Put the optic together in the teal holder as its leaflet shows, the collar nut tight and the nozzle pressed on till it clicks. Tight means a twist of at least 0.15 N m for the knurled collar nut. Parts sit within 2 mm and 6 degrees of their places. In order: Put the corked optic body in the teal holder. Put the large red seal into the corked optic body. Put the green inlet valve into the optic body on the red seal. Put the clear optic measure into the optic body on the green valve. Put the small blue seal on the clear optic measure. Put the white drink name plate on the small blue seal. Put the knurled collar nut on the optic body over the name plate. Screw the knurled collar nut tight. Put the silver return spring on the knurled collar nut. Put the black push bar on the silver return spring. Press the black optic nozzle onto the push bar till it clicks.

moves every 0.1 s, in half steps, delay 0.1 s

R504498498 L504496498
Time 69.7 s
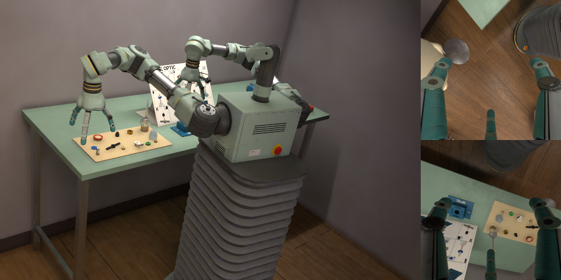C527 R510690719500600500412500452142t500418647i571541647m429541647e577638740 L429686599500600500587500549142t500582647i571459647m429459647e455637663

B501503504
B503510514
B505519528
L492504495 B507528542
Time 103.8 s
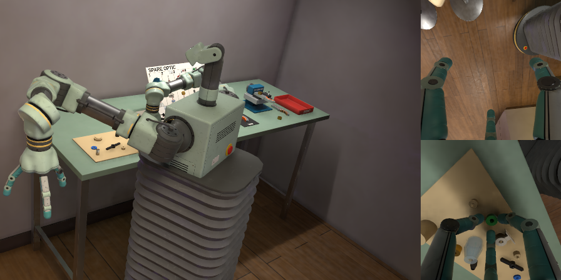C527 R474746709500600500457500409030t500477646i520511646m480512646e532670744 L419686497500600500548500588142t500582647i571459647m429459647e408637565

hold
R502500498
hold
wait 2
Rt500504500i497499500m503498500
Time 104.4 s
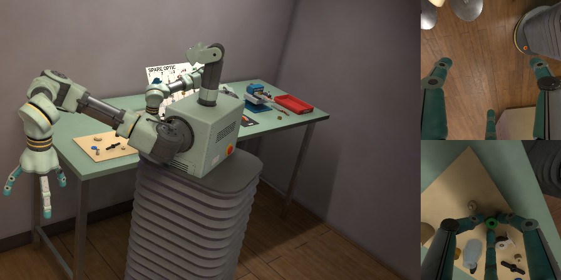C527 R474747709500600500457500410030t500477646i520511646m480512646e532670744 L419686497500600500548500588142t500582647i571459647m429459647e408637565

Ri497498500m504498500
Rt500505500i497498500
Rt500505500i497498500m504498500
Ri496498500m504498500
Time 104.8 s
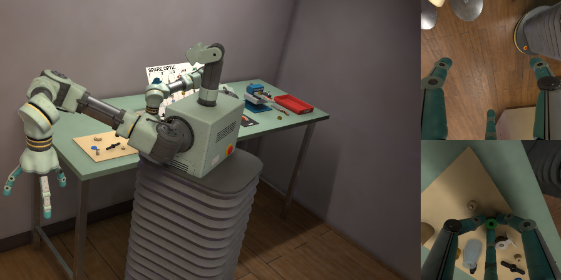C527 R474747709500600500457500410022t500482647i517510646m483510646e532670744 L419686497500600500548500588142t500582647i571459647m429459647e408637565

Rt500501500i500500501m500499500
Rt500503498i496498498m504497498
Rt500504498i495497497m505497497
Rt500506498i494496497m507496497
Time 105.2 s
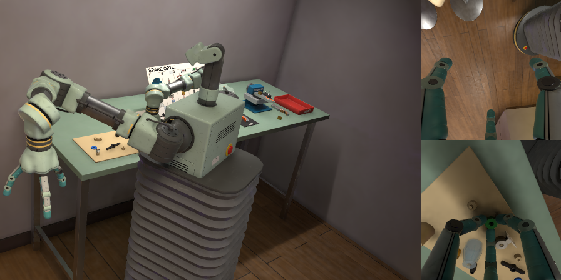C527 R474747709500600500457500409020t500483646i516509646m484509646e532670744 L419686497500600500548500588142t500582647i571459647m429459647e408637565

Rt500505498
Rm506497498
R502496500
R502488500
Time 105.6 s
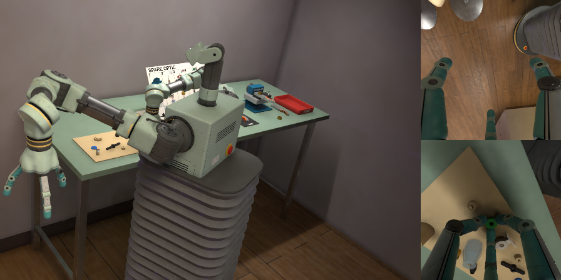C527 R474747709500600500457500409019t500483646i516509646m485509646e532670744 L419686497500600500548500588142t500582647i571459647m429459647e408637565

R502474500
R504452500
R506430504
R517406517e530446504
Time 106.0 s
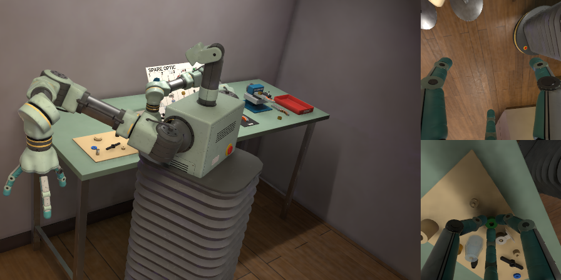C527 R474741709500600500458500409019t500483646i516509646m485509647e533667745 L419686497500600500548500588142t500582647i571459647m429459647e408637565

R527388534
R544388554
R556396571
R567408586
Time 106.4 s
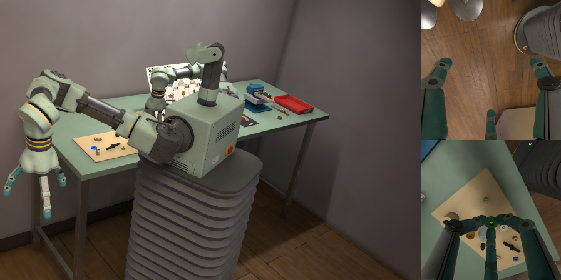C527 R479724716500600501457500410019t500483646i516509646m485509647e543658745 L419686497500600500548500588142t500582647i571459647m429459647e408637565

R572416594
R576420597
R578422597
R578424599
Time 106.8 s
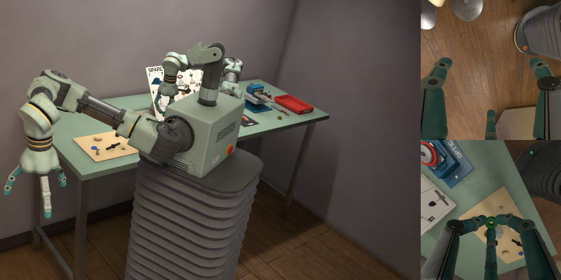C527 R491711732499600500457500409019t500483646i516509646m485509647e560656744 L419686497500600500548500588142t500582647i571459647m429459647e408637565

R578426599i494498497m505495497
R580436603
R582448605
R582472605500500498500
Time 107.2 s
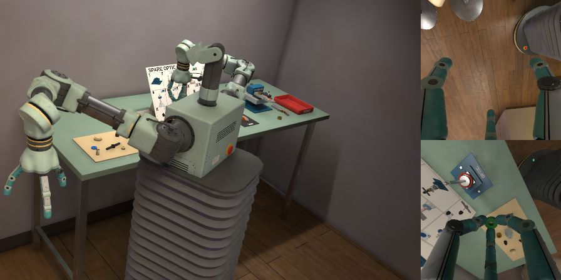C527 R503700748499600500457500409019t500483646i515509646m484508647e572656742 L419686497500600500548500588142t500582647i571459647m429459647e408637565

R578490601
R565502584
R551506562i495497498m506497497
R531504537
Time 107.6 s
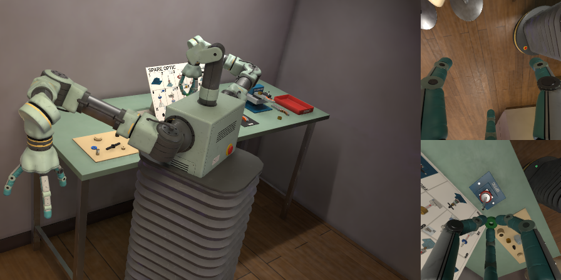C527 R514700763500600499457499410019t500483646i515510646m484508647e578659740 L419686498500600500548500588142t500582647i571459647m429459647e408637565

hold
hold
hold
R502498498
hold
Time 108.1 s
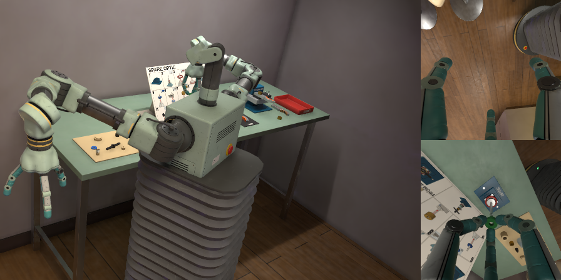C527 R516701765500600500457500409019t500483646i516509646m484509646e579660740 L419686498500600500548500588142t500582647i571459647m429459647e408637565

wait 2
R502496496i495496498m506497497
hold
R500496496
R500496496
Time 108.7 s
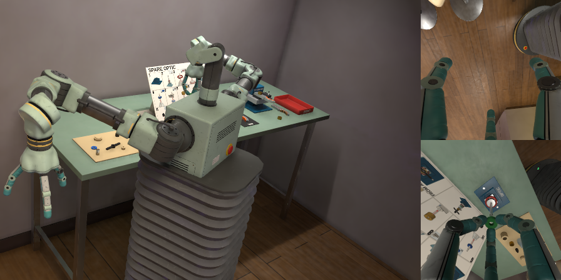C527 R516700765500600500457500410019t500483646i516509646m485509646e579660740 L419686498500600500548500588142t500582647i571459647m429459647e408637565

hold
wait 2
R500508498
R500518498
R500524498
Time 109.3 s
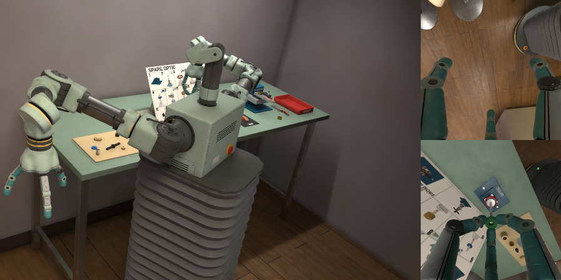C527 R516701765500600500458500409019t500483646i516509646m485509646e579660740 L419686498500600500548500588142t500582647i571459647m429459647e408637565

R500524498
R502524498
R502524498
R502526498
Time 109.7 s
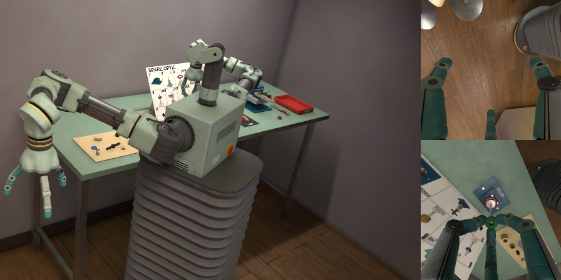C527 R515706765500600500457500410019t500483646i516509646m485509646e580661740 L419686498500600500548500588142t500582647i571459647m429459647e408637565

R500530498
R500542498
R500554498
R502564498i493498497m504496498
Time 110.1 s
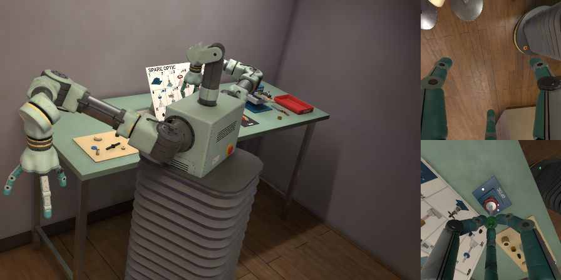C527 R515711765500600500457500410019t500483646i516509646m485509646e580663739 L419686498500600500548500588142t500582647i571459647m429459647e408637565

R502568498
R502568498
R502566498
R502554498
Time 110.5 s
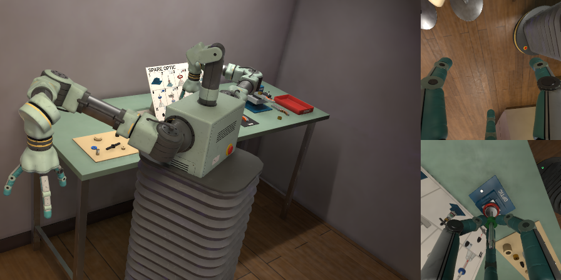C527 R515723765500600500458500409019t500483646i515510646m484509646e581664739 L419686498500600500548500588142t500582647i571459647m429459647e408637565

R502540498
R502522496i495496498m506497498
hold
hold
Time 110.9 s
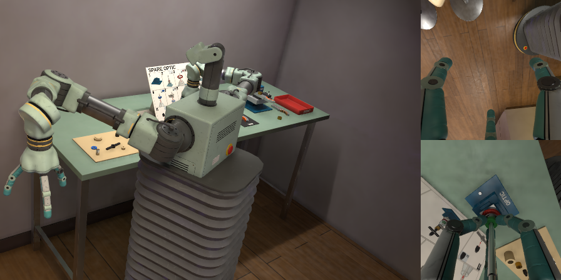C527 R515729765500600500457500409019t500483646i516509646m484509647e581665739 L419686498500600500548500588142t500582647i571459647m429459647e408637565

hold
Rt500503499i496498498m504497498
Rt500501499i498499499m501499499
Rt500499500i501500500m499500500
Rt500498500i502501500m498501500
Rt500497500i503502500m497502500
Rt500496500i504502500m496502500
